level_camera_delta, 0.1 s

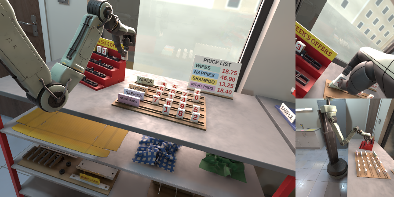R -84 217 887, 17 94 28, 48 -33 81, 0, tips 19 41 149, 22 68 151, 8 53 79, -13 50 70. Base. Camera 1269, 6 46 89, 99 -14 0

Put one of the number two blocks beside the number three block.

R469496542501505500499t501508498i501494499m500500500r500500500 B500500500
